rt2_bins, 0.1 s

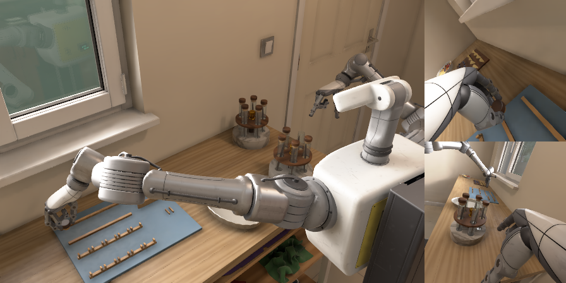R 560 -365 1026, -24 28 -93, 35 92 18, 73, tips 9 -10 133, 16 112 134, 7 47 80, -11 43 71. L 594 695 923, 0 0 -100, -2 -100 0, 21, tips 15 -31 134, 26 -68 135, 6 -68 135, -12 -46 60. Base. Camera -424 741 1799, 73 -42 -54, -51 -86 -1

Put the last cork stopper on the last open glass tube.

0 128 128 128 128 128 128 75 128 128 128 128 128 128 128 128 128 128 128 128 125 107 137 128 129 120 240 128 128 128 128 128 128 128 129 127 128 128 128 128 128 128
